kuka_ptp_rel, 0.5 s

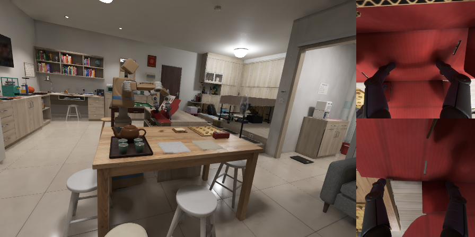R joints 99 8 -117 64 -64 10 60, 517 -168 30, 15 0 -99, 2 100 0, 126, tips 0 -74 146, 0 76 146. L joints 99 -13 -117 76 -63 -4 89, 440 6 19, 30 -2 -95, 3 100 -1, 89, tips 0 53 146, 0 -53 147. Torso joints 453. Base. Camera -91 -1855 386, 39 90 -19, 92 -38 9

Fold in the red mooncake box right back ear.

R: PTP_REL {A1 3.42, A2 10.06, A3 2.78, A4 14.59, A5 -3.49, A6 -2.21, A7 2.50}
R: SET_index({index_x 0.0, index_y -1.5, index_z 0.7})
L: GRIP(100.5)
L: SET_index({index_x 0.0, index_y -1.1, index_z 0.3})
